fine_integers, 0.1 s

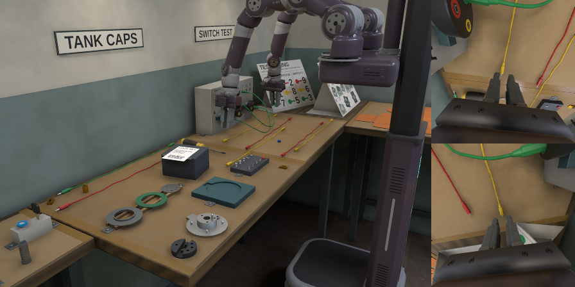R 479 -289 70, 0 -19 -98, 100 -2 0, 18. L 488 179 69, 0 17 -98, -100 4 1, 18. Base. Camera -230 1371 468, 51 -79 -32, -84 -54 -2
47882,-28935,6989,21484,20963,-1970,1754,48818,17878,6887,-20892,21729,1896,1753,0,0,0

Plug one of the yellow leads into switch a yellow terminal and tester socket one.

47790,-28880,7009,21450,20978,-1950,1754,48822,17845,7002,-20848,21745,1859,1753,15,2,-2
